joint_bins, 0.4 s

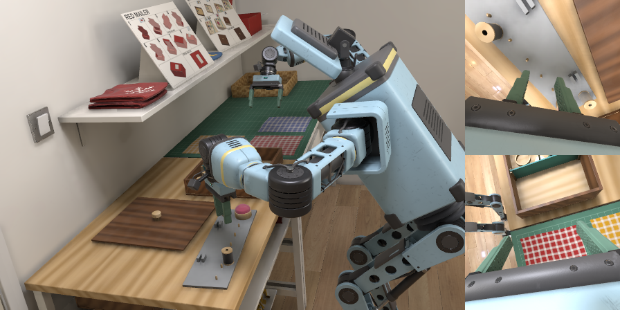R joints -14 125 48 93 145 -71 -72, 529 -278 212, -2 56 -83, 100 4 0, 110. L joints 119 82 -81 120 -88 93 -93, 417 412 91, 1 -1 -100, 76 -65 1, 44. Torso joints 306. Base. Camera -147 1464 749, 41 -83 -37, -91 -40 -11

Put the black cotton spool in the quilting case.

128 128 128 128 128 128 128 255 120 170 133 121 130 124 79 102 128 128 128 128
